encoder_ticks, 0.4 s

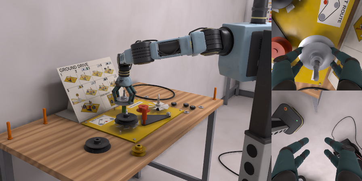R joints 92 92 -104 121 84 -80 70, 365 -390 165, 0 0 -100, 76 -65 0, 39, tips 19 -28 131, 19 28 131, -19 28 131, -19 -28 131. L joints 67 63 -83 76 -97 74 54, 503 428 86, 0 0 -100, 75 66 0, 64, tips 19 40 130, 19 -41 131, -19 -41 131, -19 40 131. Torso joints 781. Base. Camera -865 1004 608, 86 -41 -30, -42 -91 2
3098,3094,864,3420,3002,1139,2845,39,19,-28,131,19,28,131,-19,28,131,-19,-28,131,2809,2764,1105,2908,948,2890,2664,64,19,40,130,19,-41,131,-19,-41,131,-19,40,131,781,0,0,2048

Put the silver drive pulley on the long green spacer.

3098,3095,864,3421,3002,1138,2846,39,19,-28,131,19,28,131,-19,28,131,-19,-28,131,2786,2748,1100,2884,943,2860,2658,49,18,18,127,21,-4,121,-17,-3,121,-17,3,122,781,0,0,2048
